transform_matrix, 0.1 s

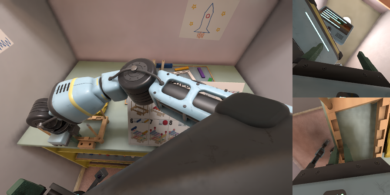R 481 128 37, 0 -1 -100, 85 -53 0, 16. L 225 92 306, 0 -20 98, 77 63 13, 110. Base. Head -30 50. Camera 162 -39 547, 56 -32 -77, -50 -87 0
right matrix: 0.533 0.846 0.000 0.481 0.846 -0.533 -0.007 0.128 -0.006 0.004 -1.000 0.037; gripper: 0.016
left matrix: 0.644 0.765 -0.003 0.225 -0.750 0.631 -0.199 0.092 -0.150 0.130 0.980 0.306; gripper: 0.110
base: 0.000 0.000 0.000
head: -0.525 0.871

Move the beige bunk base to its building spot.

right matrix: 0.532 0.846 0.002 0.481 0.846 -0.532 -0.008 0.129 -0.006 0.006 -1.000 0.033; gripper: 0.000
